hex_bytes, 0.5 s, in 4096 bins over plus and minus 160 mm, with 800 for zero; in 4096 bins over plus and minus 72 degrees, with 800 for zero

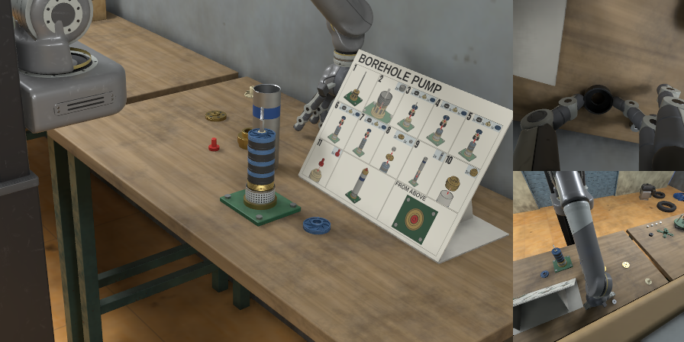R 215 778 1806, 0 100 0, -75 0 66, 48, tips 0 -37 176, 30 106 171, 0 34 178, -30 105 171. Base. Camera 806, 1 44 90, 100 -2 0

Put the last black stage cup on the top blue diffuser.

99094E40180081A7FFC898008008008007CF8148008008008007B6822800800800
